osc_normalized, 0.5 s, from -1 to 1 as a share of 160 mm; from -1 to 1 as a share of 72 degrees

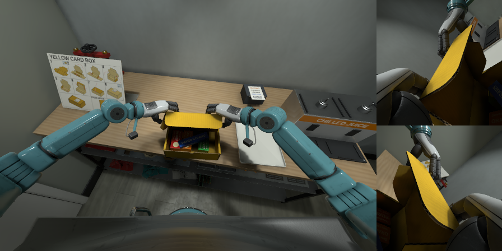R 490 -110 936, 31 29 -91, 52 74 41, 55, tips 14 11 124, 21 82 125, 4 80 125. L 504 80 936, 27 -33 -90, -41 81 -42, 57, tips 12 -10 124, 21 -82 125, 4 -81 126. Base. Head 0 54. Camera 122 0 1408, 58 0 -81, 0 -100 0

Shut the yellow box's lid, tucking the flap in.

[-0.143, 0.026, -0.164, 0.003, -0.052, 0.208, 0.51, 0.003, 0.119, -0.015, -0.005, -0.086, -0.010, 0.000, -0.040, -0.006, -0.144, -0.006, -0.160, -0.005, -0.050, -0.207, 0.42, 0.002, -0.096, -0.010, -0.005, 0.070, -0.007, 0.000, 0.040, -0.008, 0.000, 0.000, 0.000, 0.000, 0.000]
